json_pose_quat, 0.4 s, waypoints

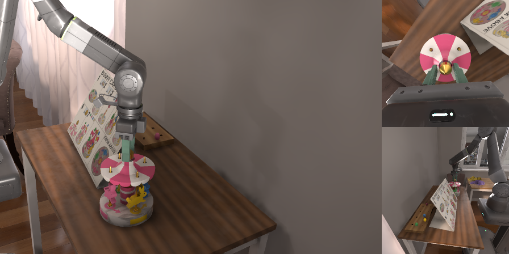R 425 -330 1001, 0 0 -100, 63 77 0, 40. Base. Camera 10 -1172 1570, 53 72 -45, 83 -55 10
{"arm": {"position": [0.425, -0.330, 1.001], "rotation": [0.001, 0.336, 0.942, -0.001], "gripper": 0.040}, "base": [0.000, 0.000, 0.000]}

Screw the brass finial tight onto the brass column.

{"arm": {"rotation": [0.001, -0.110, 0.994, 0.001]}}
